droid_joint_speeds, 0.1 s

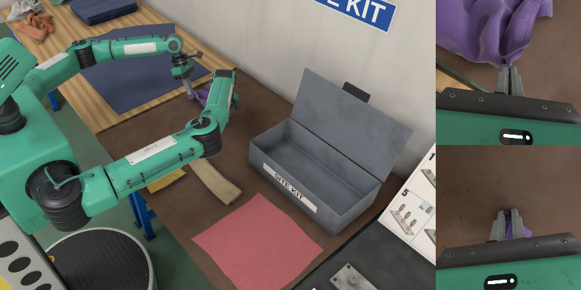R joints 91 7 -102 52 -82 81 -50, 749 -37 12, 0 0 -100, -100 -8 0, 12. L joints 82 34 -79 70 101 -80 -24, 727 170 55, -1 -41 -91, -85 -48 22, 3. Torso joints 514. Base. Camera 48 -903 1012, 42 56 -71, 78 -62 -2

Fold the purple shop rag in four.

[0.00, 0.01, 0.00, 0.02, -0.01, -0.03, 0.02, 0.95, 0.00, 0.00, 0.00, 0.00, 0.00, 0.00, 0.00, 0.95, 0.000, 0.000, 0.000, 0.00]
